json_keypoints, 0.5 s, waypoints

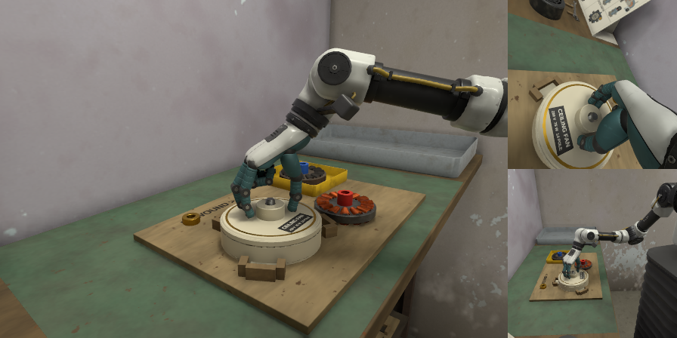R 431 -347 78, 0 0 -100, 83 56 0, 58, tips 15 10 124, 24 83 126, 6 83 125, -10 40 66, -22 39 60. Base. Camera 231 122 295, 42 -86 -29, -90 -43 -3
{"arm": {"points": [430.7, -347.4, 197.8, 398.5, -369.3, 77.8, 462.9, -325.4, 77.8], "thumb": [14.8, 10.3, 124.3], "index": [23.6, 83.1, 125.7], "middle": [6.2, 83.5, 125.2], "ring": [-10.0, 39.9, 65.8], "little": [-21.5, 39.3, 59.6]}, "base": [0.0, 0.0, 0.000]}

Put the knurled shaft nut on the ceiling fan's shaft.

{"arm": {"points": [467.8, -350.0, 242.6, 432.7, -370.4, 122.5, 503.3, -329.2, 122.7], "thumb": [14.8, 8.3, 124.3], "index": [23.6, 84.8, 125.7], "middle": [6.2, 85.4, 125.3], "ring": [-10.0, 40.0, 66.1], "little": [-21.3, 39.3, 59.7]}, "base": [0.1, -0.1, 0.000]}
